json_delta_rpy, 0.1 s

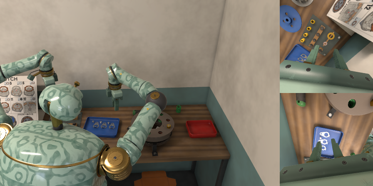R 561 -72 150, 0 2 -100, -80 -60 -1, 30. L 502 268 200, 1 0 -100, 73 68 0, 44. Base. Camera -512 -495 991, 81 22 -55, 27 -96 2

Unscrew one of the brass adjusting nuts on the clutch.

{"right": {"position": {"x": 9.1, "y": -20.3, "z": -0.6}, "rotation": {"roll": -0.2, "pitch": 0.3, "yaw": -12.5}}}
